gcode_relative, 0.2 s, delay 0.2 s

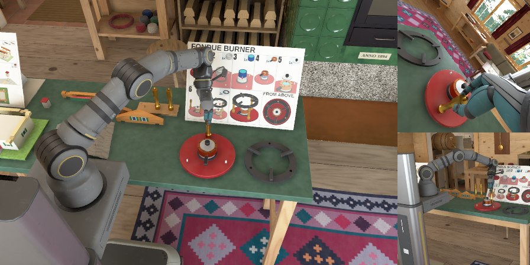R 406 -317 109, 0 0 -100, -98 -19 0, 9, tips 12 24 104, 13 54 105, 6 38 53. Base. Camera -402 -422 936, 66 12 -74, 14 -99 -3

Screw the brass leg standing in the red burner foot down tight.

G91 G1 X-0.5 Y-0.1 Z0.2 A-0.3 B0.1 C19.7 S12.5
M100 (thumb) -0.2 -1.4 0.1
M100 (index) -0.1 2.1 0.3
